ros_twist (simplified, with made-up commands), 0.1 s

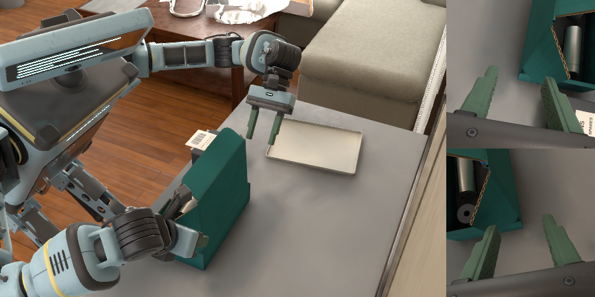R 594 -180 183, 3 67 -74, 100 1 5, 48. L 591 165 188, 4 -66 -75, -100 -2 -3, 48. Base. Camera 957 -694 949, -37 67 -65, 88 47 -2

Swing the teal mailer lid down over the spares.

right_twist: {linear: {x: -0.030, y: 0.036, z: 0.000}, angular: {x: 0.02, y: -0.06, z: 0.05}}
right_gripper: {position: 0.048}
left_twist: {linear: {x: -0.021, y: -0.045, z: -0.006}, angular: {x: 0.00, y: -0.06, z: -0.05}}
left_gripper: {position: 0.048}
cmd_vel: {linear: {x: 0.000, y: 0.000}, angular: {z: 0.00}}
